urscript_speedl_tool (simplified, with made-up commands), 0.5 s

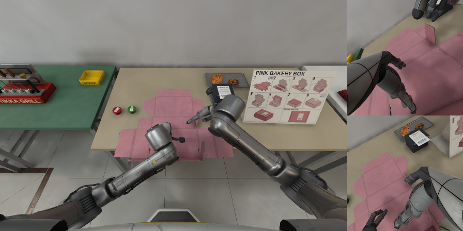R 101 571 432, -71 69 10, 57 49 66, 104, tips 9 -10 133, 26 113 135, 7 113 135, -11 44 71. L -27 673 372, 8 100 -2, 3 -3 -100, 104, tips 9 11 133, 26 -111 135, 8 -114 136, -11 -44 72. Base. Head 0 52. Camera 729, 0 79 61, 100 0 0

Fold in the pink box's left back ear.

right: speedl(in_tool([-0.031, -0.048, 0.025, -0.15, -0.45, -0.51]), a=5)
right: rq_move(1)
right: set_thumb([0.000, 0.000, 0.000])
right: set_index([0.000, 0.000, 0.000])
right: set_middle([0.000, 0.000, 0.000])
right: set_ring([0.000, 0.000, 0.000])
left: speedl(in_tool([-0.073, -0.019, -0.076, -0.14, 0.48, -0.40]), a=5)
left: rq_move(0)
left: set_thumb([0.000, 0.000, 0.000])
left: set_index([0.000, 0.000, 0.000])
left: set_middle([-0.001, 0.003, 0.000])
left: set_ring([0.000, 0.000, 0.000])
set_base([0.000, 0.000, 0.000])
set_head([0.00, 0.00])
